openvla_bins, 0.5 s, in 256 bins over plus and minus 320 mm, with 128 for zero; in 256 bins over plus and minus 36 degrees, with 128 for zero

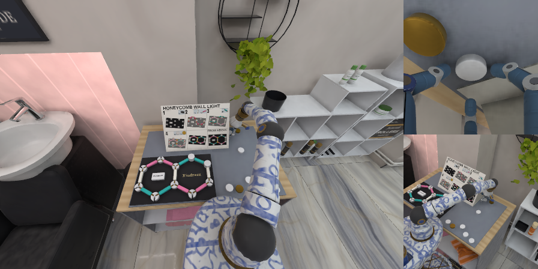R 199 -29 1004, -31 53 79, -80 31 -52, 62, tips 0 -39 147, 34 19 147, -34 19 146. Base. Head -4 47. Camera 748, 0 -68 -73

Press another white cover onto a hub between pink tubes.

128 129 129 128 128 128 87 128 131 128 126 127 128 130 127 128 128 128 128 128 128
